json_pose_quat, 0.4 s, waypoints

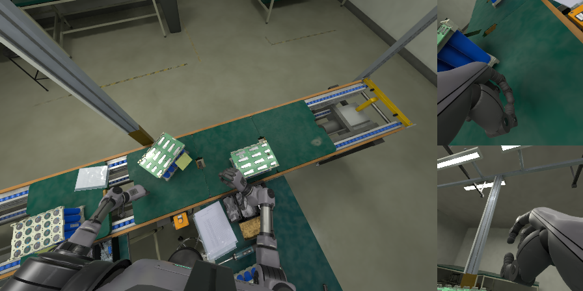R 335 35 1106, 18 95 -24, 37 16 92, 7, tips 16 31 108, 22 62 109, 5 43 74, -11 40 66, -27 38 59. L 160 492 832, -4 11 -99, -73 67 11, 0, tips 16 -38 108, 21 -51 109, 5 -44 65, -12 -42 57, -28 -39 52. Base. Camera 215 11 1829, 36 7 -93, 20 -98 0
{"right": {"position": [0.335, 0.035, 1.106], "rotation": [0.047, -0.205, -0.759, -0.616], "gripper": 0.007, "thumb": [0.016, 0.031, 0.108], "index": [0.022, 0.062, 0.109], "middle": [0.005, 0.043, 0.074], "ring": [-0.011, 0.040, 0.066], "little": [-0.027, 0.038, 0.059]}, "left": {"position": [0.160, 0.492, 0.832], "rotation": [0.002, -0.401, 0.914, 0.060], "gripper": 0.000, "thumb": [0.016, -0.038, 0.108], "index": [0.021, -0.051, 0.109], "middle": [0.005, -0.044, 0.065], "ring": [-0.012, -0.042, 0.057], "little": [-0.028, -0.039, 0.052]}, "base": [0.000, 0.000, 0.000]}

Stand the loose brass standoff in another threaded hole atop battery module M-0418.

{"right": {"thumb": [0.016, 0.031, 0.109], "index": [0.022, 0.063, 0.109], "middle": [0.005, 0.044, 0.073], "little": [-0.027, 0.037, 0.059]}, "left": {"position": [0.161, 0.494, 0.852], "rotation": [0.002, -0.287, 0.944, 0.166], "thumb": [0.016, -0.042, 0.106], "index": [0.021, -0.047, 0.107], "little": [-0.027, -0.039, 0.052]}}
